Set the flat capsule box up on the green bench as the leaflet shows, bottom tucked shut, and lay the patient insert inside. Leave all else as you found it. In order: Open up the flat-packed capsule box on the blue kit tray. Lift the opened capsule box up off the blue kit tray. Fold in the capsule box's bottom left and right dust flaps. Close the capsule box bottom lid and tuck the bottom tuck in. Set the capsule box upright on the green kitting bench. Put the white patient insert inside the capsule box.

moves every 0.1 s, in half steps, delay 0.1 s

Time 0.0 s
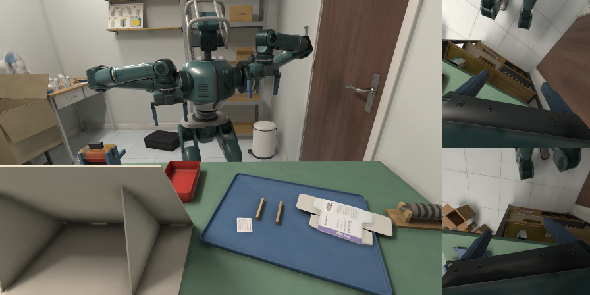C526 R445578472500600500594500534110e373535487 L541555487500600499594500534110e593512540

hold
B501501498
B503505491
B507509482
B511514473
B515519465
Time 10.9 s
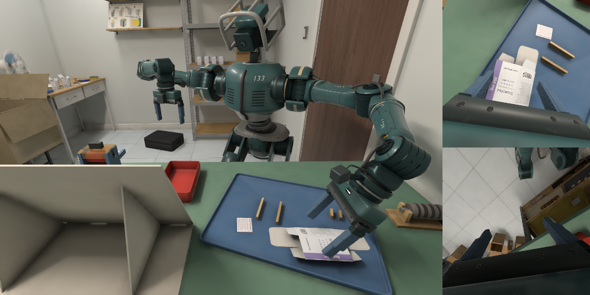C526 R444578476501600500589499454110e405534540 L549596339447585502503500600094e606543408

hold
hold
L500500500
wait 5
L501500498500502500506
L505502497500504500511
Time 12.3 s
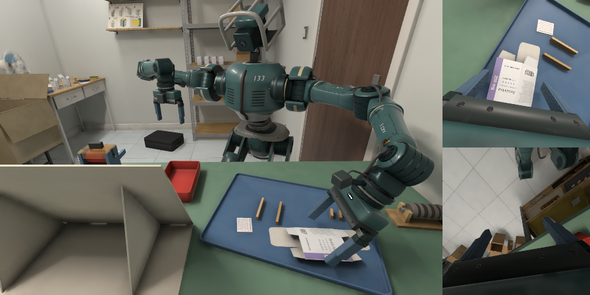C526 R444578476501600500589499454110e405534540 L550599339447585504507500600110e604545407

L501520498
L500514500
hold
L500502500
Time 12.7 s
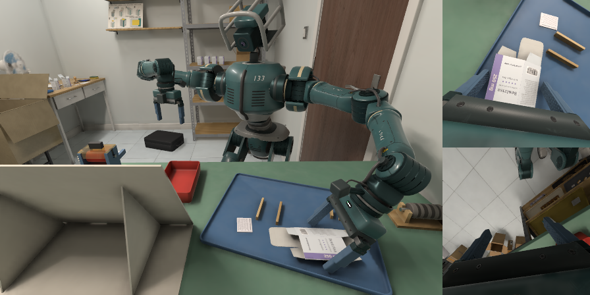C526 R444578476501600500589499454110e405534540 L550602338447585504507500600110e603547407

hold
L500502500500500500487
hold
hold
hold
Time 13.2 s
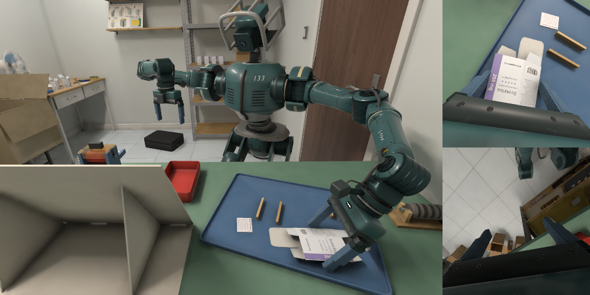C526 R444578476501600500589499454110e405534540 L550602338447585503507501600099e604547407

L500498503
L500494503
L500488503501500498492
L500486503
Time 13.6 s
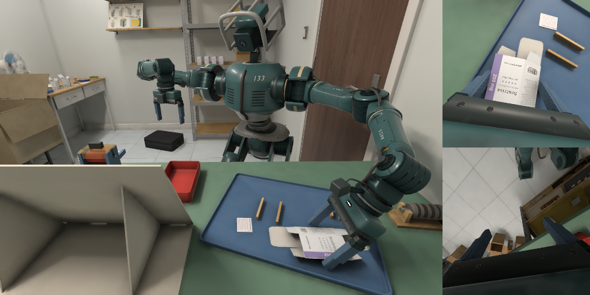C526 R444578476501600500589499454110e405534540 L550601339447585504507500600097e604546407

L500484503500500500490
L500486503500500500490
L499486504500500500490
L499486507500500500490
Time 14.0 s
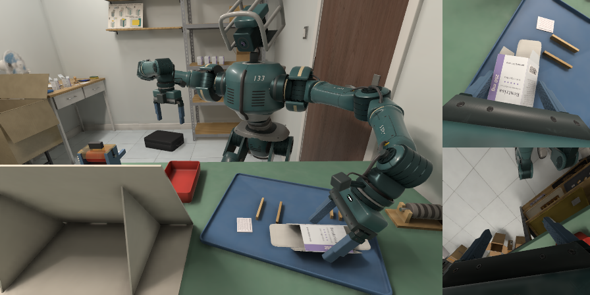C526 R444578476501600500589499454110e405534540 L550598339447585504507500600088e605544408

L501488508500500500490
L501490508500500500490
L501492506500500500490
L501494506500500500490
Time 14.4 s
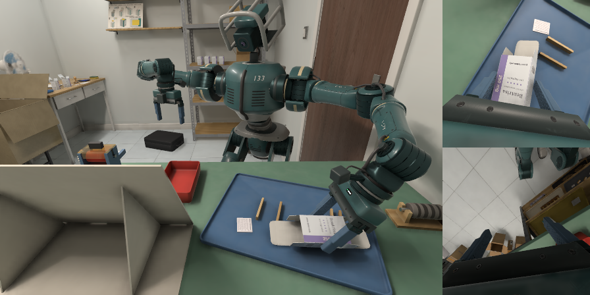C526 R444578476501600500589499454110e405534540 L550596341447585503507500600069e607543408

L500498503500500500493
hold
L500500500500500500497
hold
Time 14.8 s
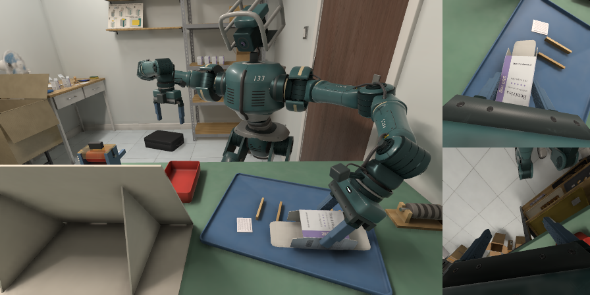C526 R444578476501600500589499454110e405534540 L550596341447585503507500600059e608543409

hold
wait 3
L500500500500500500503
hold
hold
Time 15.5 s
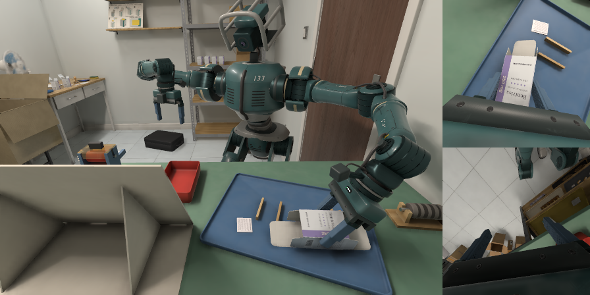C526 R444578476501600500589499454110e405534540 L550595341447585503507500600062e608543409

L500500500500500500497
hold
hold
L500504497500500500508
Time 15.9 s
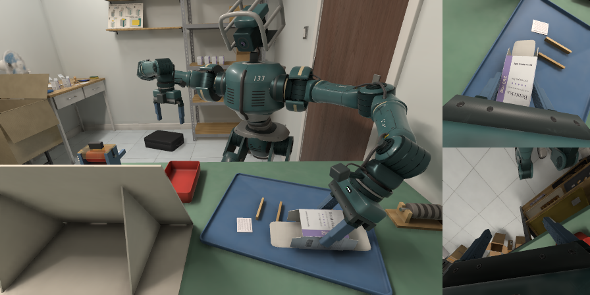C526 R444578476501600500589499454110e405534540 L550595341447585503507500600060e608543409

L499506494500500500519
L499510492
L499508492500500500516
L498506493
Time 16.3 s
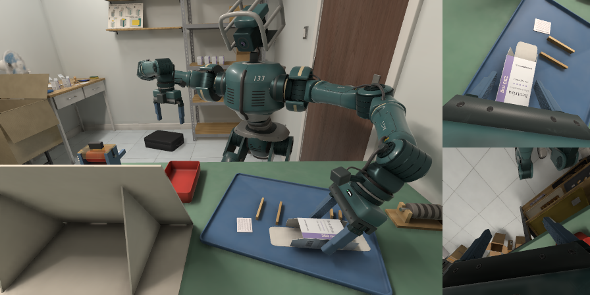C526 R444578476501600500589499454110e405534540 L550597340447585503507500600087e606544408

L499504494500500500511
hold
hold
hold
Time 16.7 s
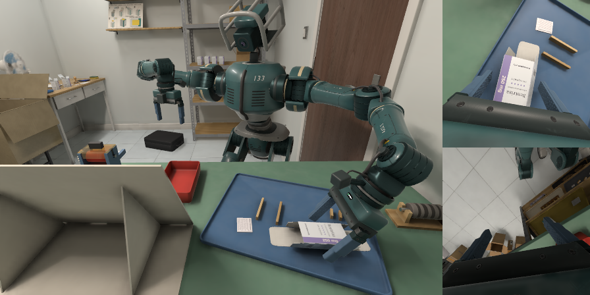C526 R444578476501600500589499454110e405534540 L550598339447585503507500600098e605544407

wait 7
L500500500500502503490
L500500500500504503470
hold
hold
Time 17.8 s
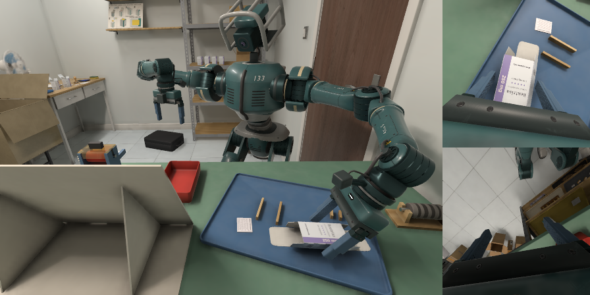C526 R444578476501600500589499454110e405534540 L550598339446584504508500600076e605545407

hold
L502500501500500500494
L501496508
L501494514498500499492
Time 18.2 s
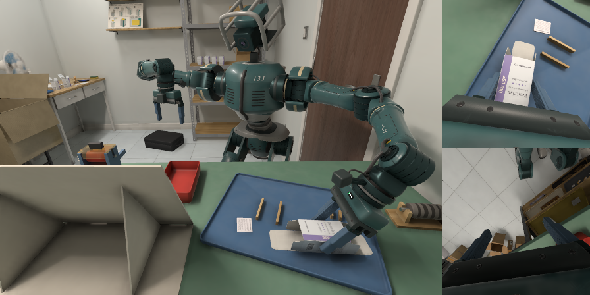C526 R444578476501600500589499454110e405534540 L550597340446584505509500600064e606544408

L502490517
L502490517500500500500
L501494511
hold
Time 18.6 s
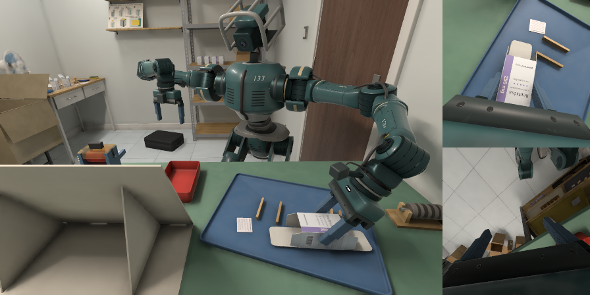C526 R444578476501600500589499454110e405534540 L550595343446584504509501600059e610543409

hold
hold
L500506500
L500510500
L500516500
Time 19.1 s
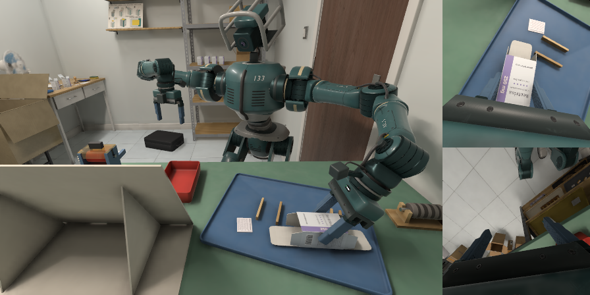C526 R444578476501600500589499454110e405534540 L550597343447584504509500600059e610543409

L500518500
L500518500
L500520500
hold
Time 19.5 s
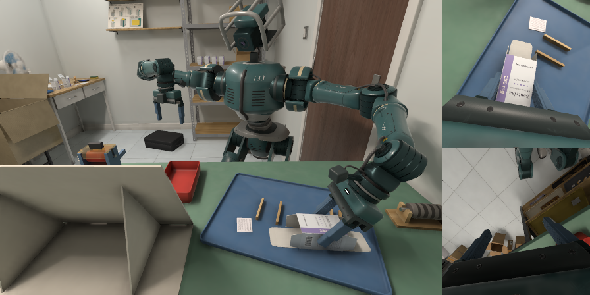C526 R444578476501600500589499454110e405534540 L550598343446584504509501600059e610544409

L500510500501500498494
L500504500
L500500500
L499490502
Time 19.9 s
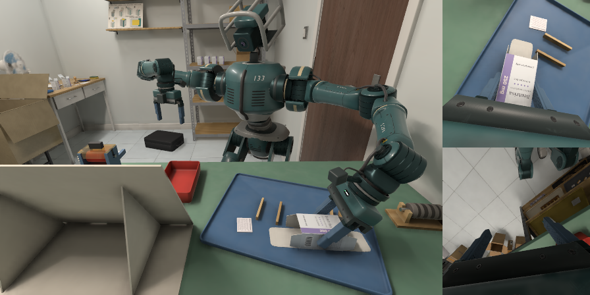C526 R444578476501600500589499454110e405534540 L550599343446584505509500600059e610544409

L492476506
R503496497501502496500 L463456532500502503500
R505492491503508490494 L433442556500508510500
R515482476505520475500 L416430570502520523500
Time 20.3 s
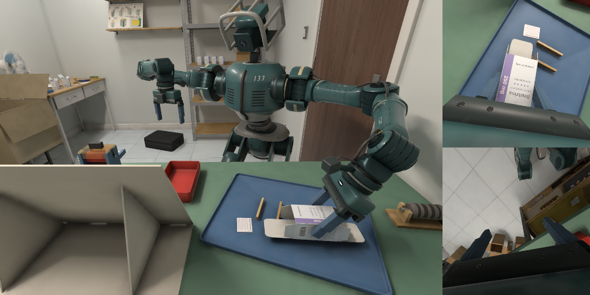C526 R444577476504600501588497452107e405533539 L543591349444583506511500599059e612541410

R522470458508530462494 L411422569505530535500e502494501
R524460442508536452494 L410420568505532541500e496498499
R524454434507538451494 L408424567501530540500e491502495
R520448426507538451494 L408428567498524537500e491502495
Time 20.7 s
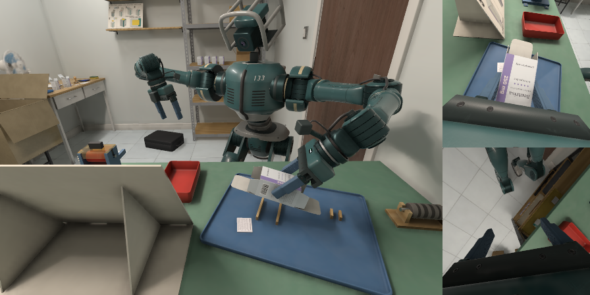C526 R449570465535594502569476432095e405532533 L525575364428567520531504595059e612540410

R518442419506538453494 L407430566496520533500e487500494
R514440411504538451494 L406432563493516528500e478492492
R511438405503538453494 L406436563491514524500
R509436401501536452494 L408438561487508518500
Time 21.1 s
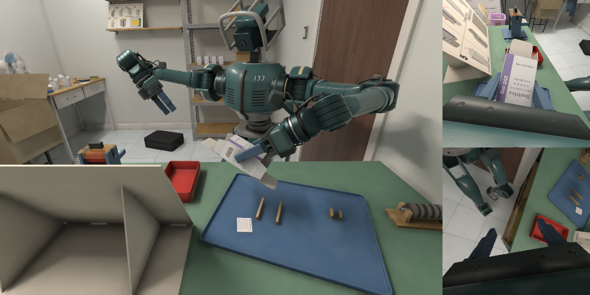C526 R452557447564577492537461416083e407532523 L505561377419552527541516590059e608539409

R508432400500536450494 L408438561486502514500
R505430397500536450494e511502452 L406438560481498507500
R503430399497536451495e510506459 L409442557477494499500
R502432403495536449500e508514465 L411442554474488491500
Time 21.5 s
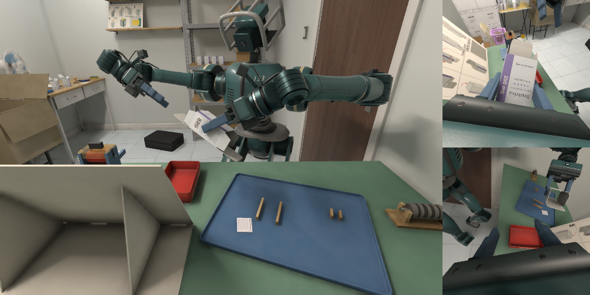C526 R453543425582550473499454411072e409533513 L486548390416551520539530587059e600531408

R499438411495534449500e507518470 L418440552470484486500
R497452432496528461500 L436450540473484485500
R500468456497518472500 L459464528480486486500
R501482477497510485500 L480482512489492491500
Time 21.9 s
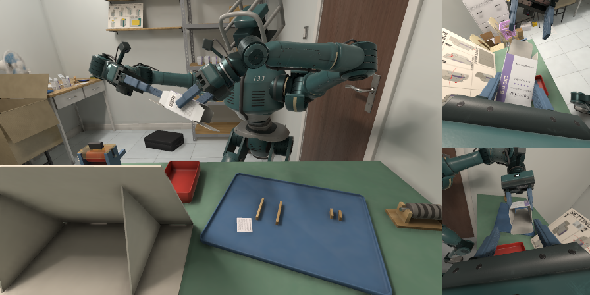C526 R453532411586525456469458415072e410536508 L472538399421561502534542584059e589514413

hold
hold
hold
hold
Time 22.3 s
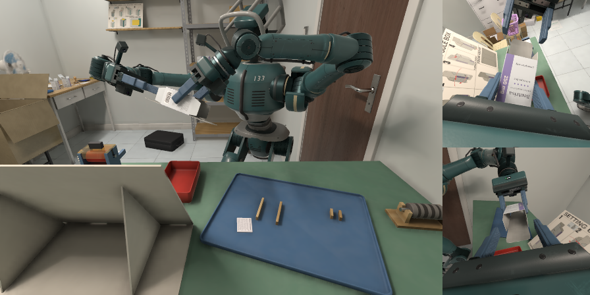C526 R453531410586522454466458416072e410537508 L471537399422562500534543584059e588512414

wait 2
R512506495
R523512488
R535516482
R537516481
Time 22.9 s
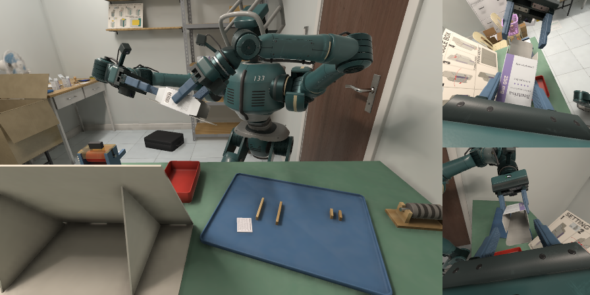C526 R457533408586522454466458416072e411538506 L471537399422562500534543584059e588512414

R530512483
R519508490
R508504494
hold
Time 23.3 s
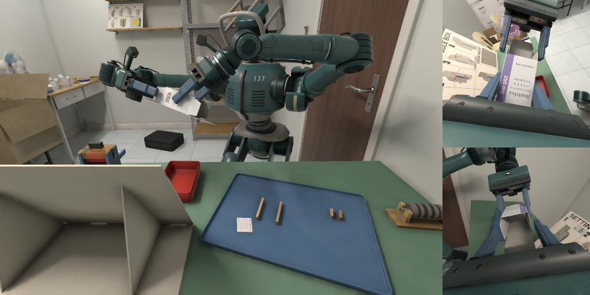C526 R461535405586522454466458416072e411538504 L471537399422562500534543584059e588512414

R500500500
R500500500501498498460
R500498500501500498460
R500500500500500500460
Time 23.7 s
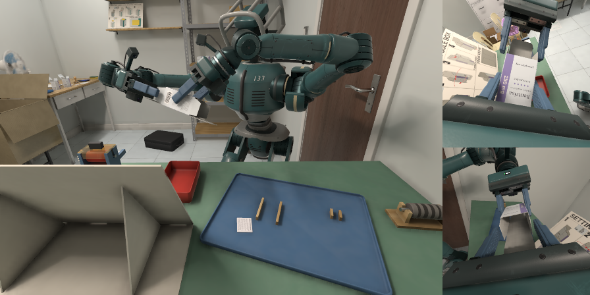C526 R461535405587522455466458415062e412538503 L471537399422562500534543584059e588512414

R499500502499500502460
R500500500500500500490
R500500500500500500490
R500500500500500500480
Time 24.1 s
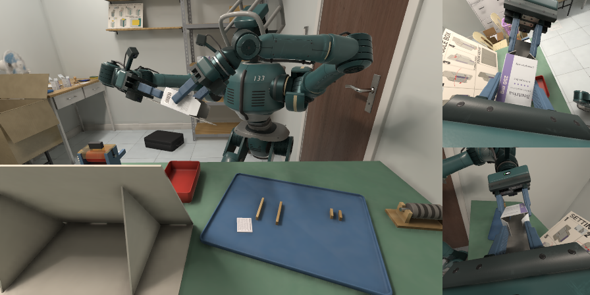C526 R461535405586522455466458416035e411538503 L471537399422563500534543584059e588512414

hold
hold
hold
R503500500
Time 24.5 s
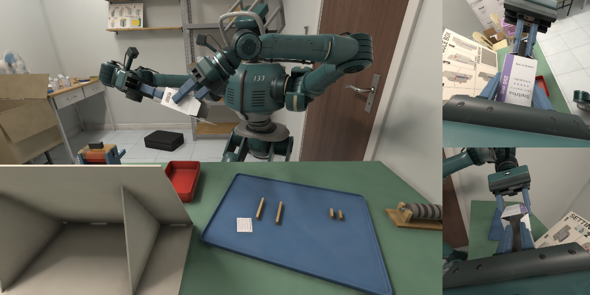C526 R461535405586522455466458416016e411538503 L471537399422562500534543584059e588512414

R505502497
R511502493
R518504491
R520506491
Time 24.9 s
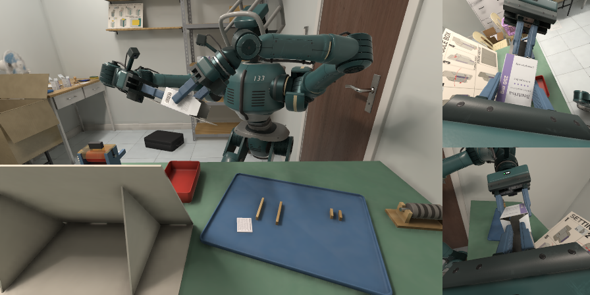C526 R463536404586522455466458416016e412538502 L472537399422563500534543584059e588512414

R518504491
R512504495
R508502496
hold
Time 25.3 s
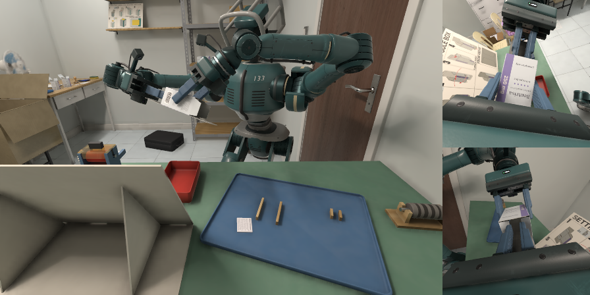C526 R466536403586522455466458416016e413539501 L472537399422563500534543584059e588512414

hold
R500500500
R496498502
R481494510
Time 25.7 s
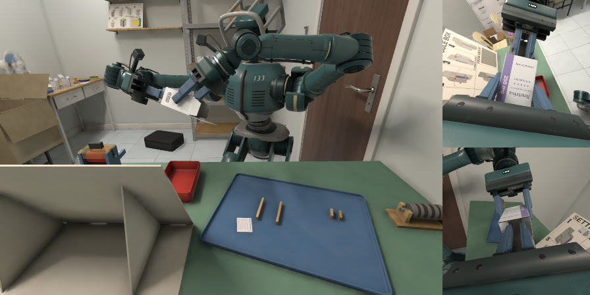C526 R466536403586522455467458416016e413539501 L471537399422562500534543584059e588512414

R465488520503500497500
R454486524520504488500e491490524
R454486524542510478500e492480525
R462490521565516466500e495476522
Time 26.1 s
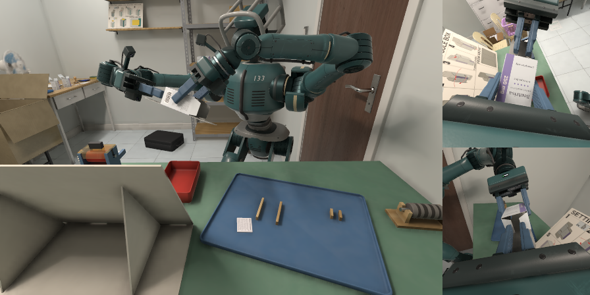C526 R458534407587521455461474412016e411537506 L471537399422562500534543584059e588512414

R472494515583520457500
R477494512591520450500
R477494512591522450497
R477494512592520452500
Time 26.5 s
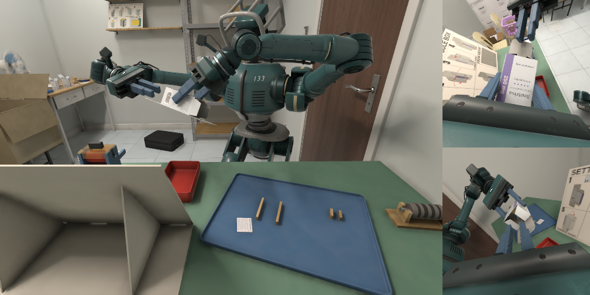C526 R452532410587520456452542423013e410533509 L471537399422562500534543584059e588512414

R478496511591520453500e502476510
R479508503577520463500
R483520496558518478500
R495526488532512490500
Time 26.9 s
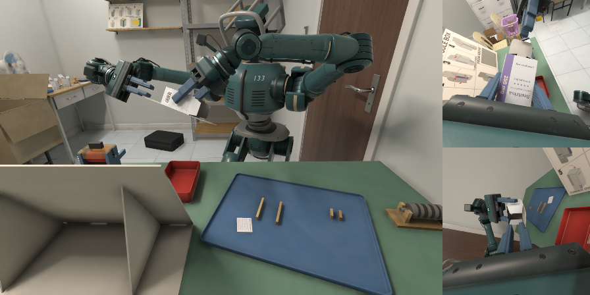C526 R448534411587521455461586466013e411530510 L471537399422562500534543584059e588512414

R510524485511506499500 L500500500
R516516487503502503500
R513508490502500501487
R507502495
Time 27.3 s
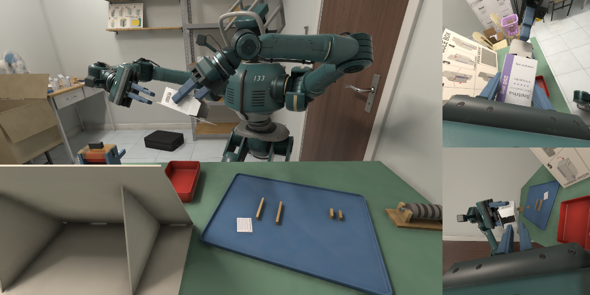C526 R450537409586524454461588472011e411530508 L471537399422562500534543584059e588512414

hold
hold
hold
hold
R500502500500500503500
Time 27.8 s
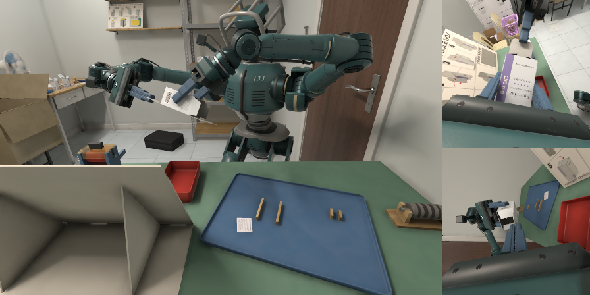C526 R450537408586524454461588472000e411530508 L471537399422562500534543584059e588512414

R497510497504506511500
R495518493508510522500
R496522489510514529500
R499522489511514530500
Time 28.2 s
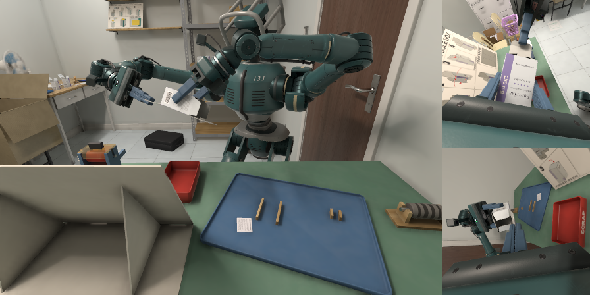C526 R449541407579537450448583479000e412526509 L471537399422563499534543584059e588512414

R501514493507510519500
R500506497504504508513
hold
hold
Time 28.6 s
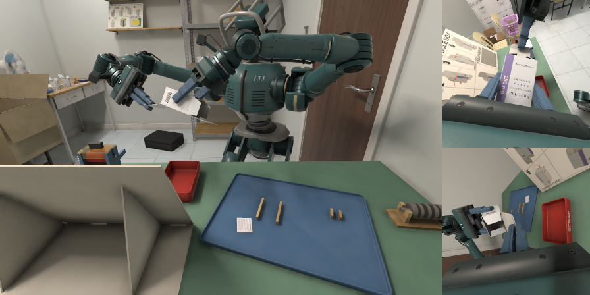C526 R449543406573545449440579485013e413522509 L471537399422563500534543584059e588512414

hold
R500498500498498499500
R496496505495494488500
R491494508490488474500e490534497
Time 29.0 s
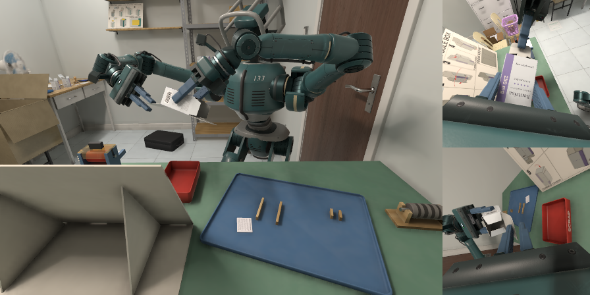C526 R449542406575542449443580482013e413524509 L472537399422562500534543584059e588512414

R485494511485480459500e487556487
R488492508480476452500
R489498507482478456500
R493500505487484469500
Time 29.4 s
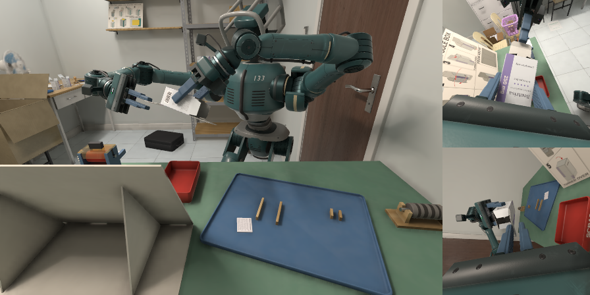C526 R446541408590512458473590466013e411536505 L471537399422563500534543584059e588512414

R497498503493492484500
R500498500
hold
hold
hold
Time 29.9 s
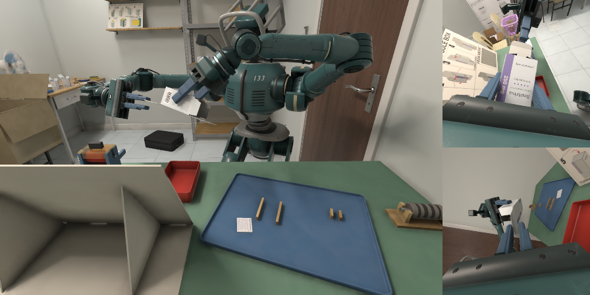C526 R446541409592504461480591462013e411539503 L471537399422562500534543584059e588512414

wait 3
R503502497501498496500
R508504494501496493500
R511504493
R510498498500500500500
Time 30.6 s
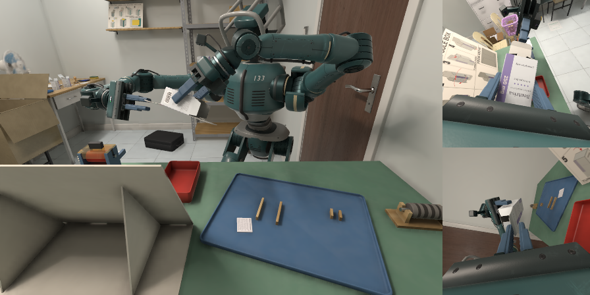C526 R447541408593501463484591463013e412540502 L471537399422563500534543584059e588512414

R507486504504506508500
R509480508507510519500
R512476507510512526500
R515478504510512526500
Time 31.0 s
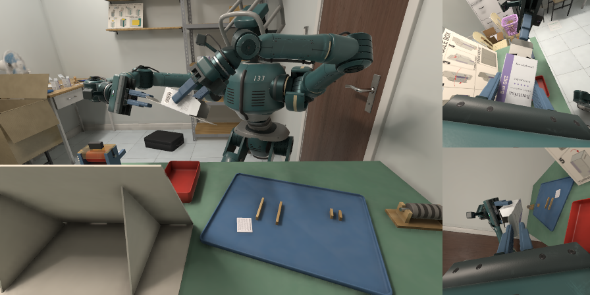C526 R449538409590513458472590468013e411534506 L472537399422563500534543584059e588512414

R516478503511512525500
R517480501511512525500
R518482500510512526500e513446516
R520484498508512525500e515446513
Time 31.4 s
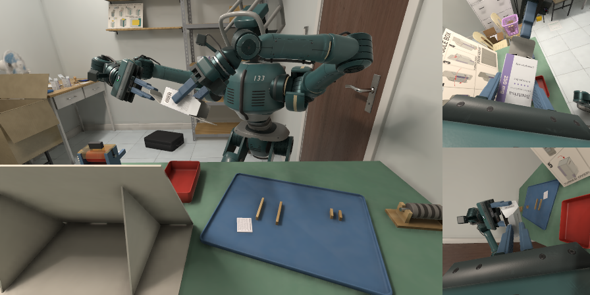C526 R453534409582532452453585477013e412524510 L471537399422562499533543584059e588512414

R522488495507508516500
R524494494505504509500
R522498492502504507500
R518496494502504507500
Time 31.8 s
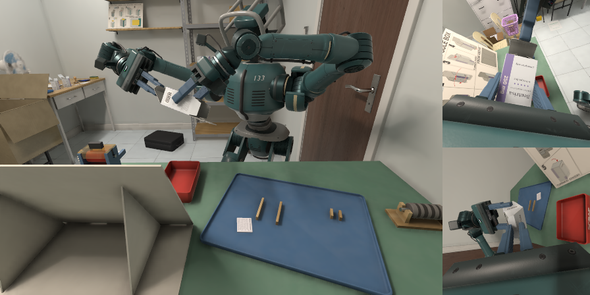C526 R458532408576541450445581483013e415518510 L471537399422563500534543584059e588512414

hold
R504500498
hold
hold
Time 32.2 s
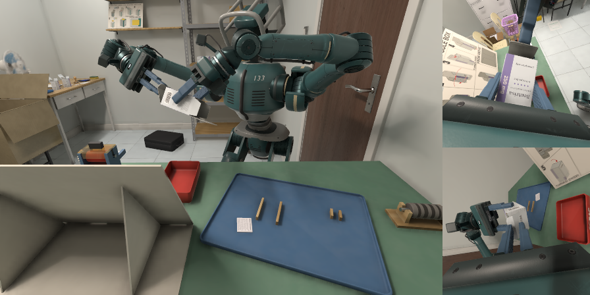C526 R459532408575543449443581484013e416517510 L471537399422563500534543584059e588512414

hold
hold
hold
hold
R489498507503502505500
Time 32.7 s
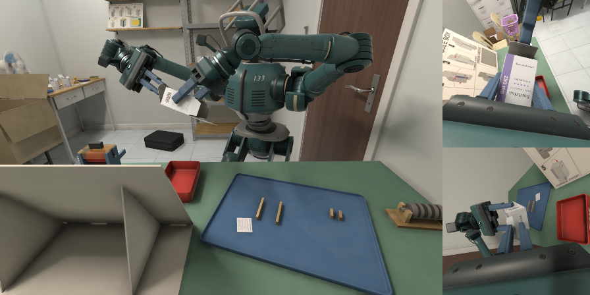C526 R459531408575543449443581484013e416517510 L471537399422563500534543584059e588512414

R477496512505504509500
R467498514504504511500
R461508512504502508500
R466514506
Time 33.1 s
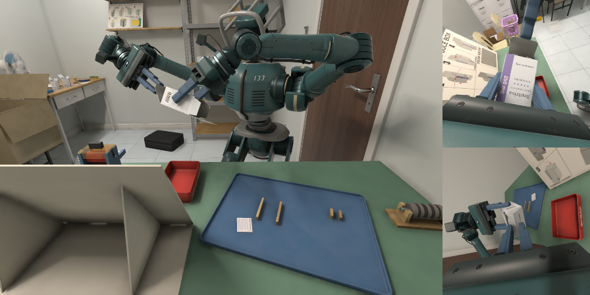C526 R454531410571548449438577487013e416515512 L471537399422562500534543584059e588512414

R477514502
R490508500
R497502500
hold
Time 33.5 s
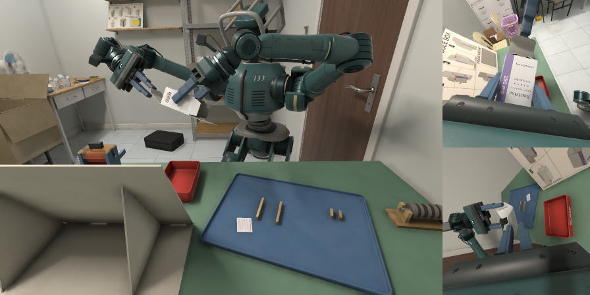C526 R450534410571549449437577488013e415516513 L471537399422562500534543584059e588512414

hold
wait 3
R506498499502506507500
R510498498504510514500
R511498499503508513500
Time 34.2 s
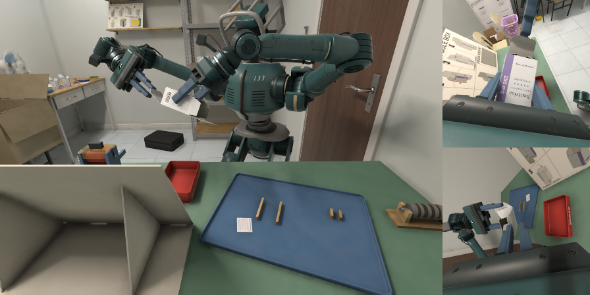C526 R451533410568552448435575490013e416514513 L471537399422563500534543584059e588512414

R507502498502504507500
R504502495
R507502495498498496500
R509504495494492485500
